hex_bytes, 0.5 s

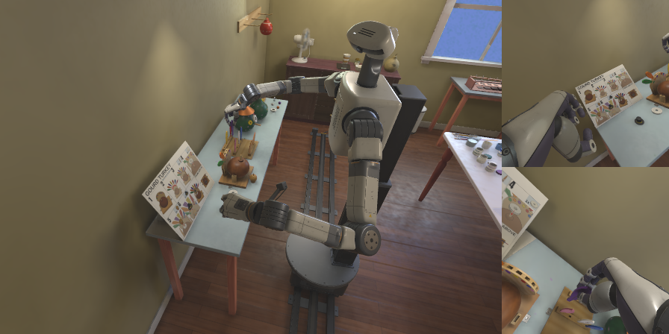R -79 749 1315, 1 100 8, -97 -1 23, 0, tips 15 38 124, 24 54 125, 6 53 125, -10 42 56, -22 42 51. L -30 682 618, -15 88 44, 86 34 -38, 13, tips 17 -27 106, 18 -66 108, 7 -44 74, -10 -41 66, -21 -39 60. Base. Camera 1708, 2 63 78, 100 -4 0

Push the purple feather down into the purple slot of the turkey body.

D9A7E26927D26CA7F8FFF800800800800800800800800800800800800800800800800800800800800800DDC800800800800800800800800800800800800800800800800800800
